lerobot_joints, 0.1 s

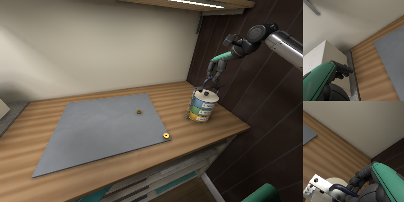R joints 100 87 -68 92 84 -80 11, 493 -507 256, -4 0 -100, 99 -11 -4, 6, tips 16 35 124, 24 56 126, 6 56 126, -10 43 56, -22 41 51. L joints 100 84 -53 124 84 -97 46, 418 331 313, 0 0 -100, -98 -17 0, 96, tips 15 12 123, 21 -106 124, 4 -106 125, -13 -107 122, -28 -104 102. Torso joints 225. Base. Camera 150 -33 460, 74 -32 -59, -36 -93 5
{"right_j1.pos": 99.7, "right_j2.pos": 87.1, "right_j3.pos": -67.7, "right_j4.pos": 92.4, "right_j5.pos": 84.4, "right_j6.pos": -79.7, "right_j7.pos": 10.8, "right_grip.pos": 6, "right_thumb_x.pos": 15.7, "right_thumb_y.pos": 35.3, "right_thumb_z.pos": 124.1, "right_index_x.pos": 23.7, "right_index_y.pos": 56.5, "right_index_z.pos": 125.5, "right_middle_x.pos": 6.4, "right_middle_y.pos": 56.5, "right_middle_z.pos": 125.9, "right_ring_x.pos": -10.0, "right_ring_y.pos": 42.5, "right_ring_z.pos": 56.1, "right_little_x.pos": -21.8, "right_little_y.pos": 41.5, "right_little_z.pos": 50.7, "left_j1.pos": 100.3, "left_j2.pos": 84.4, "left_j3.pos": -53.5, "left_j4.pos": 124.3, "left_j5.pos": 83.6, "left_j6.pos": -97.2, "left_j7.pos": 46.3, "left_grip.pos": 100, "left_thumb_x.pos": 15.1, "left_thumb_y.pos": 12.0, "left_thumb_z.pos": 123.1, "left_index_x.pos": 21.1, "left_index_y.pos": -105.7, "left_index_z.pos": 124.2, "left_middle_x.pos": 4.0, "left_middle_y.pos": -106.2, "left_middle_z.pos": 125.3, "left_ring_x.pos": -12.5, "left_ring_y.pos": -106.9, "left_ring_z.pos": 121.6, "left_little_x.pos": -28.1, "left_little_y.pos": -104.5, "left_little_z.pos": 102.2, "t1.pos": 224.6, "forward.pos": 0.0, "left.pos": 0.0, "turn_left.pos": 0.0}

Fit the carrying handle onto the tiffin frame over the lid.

{"right_j1.pos": 98.7, "right_j2.pos": 88.1, "right_j3.pos": -68.1, "right_j4.pos": 92.0, "right_j5.pos": 86.7, "right_j6.pos": -77.6, "right_j7.pos": 10.0, "right_grip.pos": 0, "right_thumb_x.pos": 16.3, "right_thumb_y.pos": 46.1, "right_thumb_z.pos": 120.7, "right_index_x.pos": 22.1, "right_index_y.pos": 49.3, "right_index_z.pos": 122.7, "right_middle_x.pos": 5.6, "right_middle_y.pos": 50.4, "right_middle_z.pos": 122.8, "right_ring_x.pos": -10.1, "right_ring_y.pos": 42.7, "right_ring_z.pos": 55.9, "right_little_x.pos": -21.0, "right_little_y.pos": 40.7, "right_little_z.pos": 51.4, "left_j1.pos": 100.3, "left_j2.pos": 84.4, "left_j3.pos": -53.5, "left_j4.pos": 124.3, "left_j5.pos": 83.6, "left_j6.pos": -97.2, "left_j7.pos": 46.3, "left_grip.pos": 100, "left_thumb_x.pos": 15.1, "left_thumb_y.pos": 12.0, "left_thumb_z.pos": 123.1, "left_index_x.pos": 21.1, "left_index_y.pos": -105.7, "left_index_z.pos": 124.2, "left_middle_x.pos": 4.0, "left_middle_y.pos": -106.2, "left_middle_z.pos": 125.3, "left_ring_x.pos": -12.5, "left_ring_y.pos": -106.9, "left_ring_z.pos": 121.6, "left_little_x.pos": -28.1, "left_little_y.pos": -104.5, "left_little_z.pos": 102.2, "t1.pos": 224.6, "forward.pos": 0.0, "left.pos": -0.1, "turn_left.pos": 0.0}
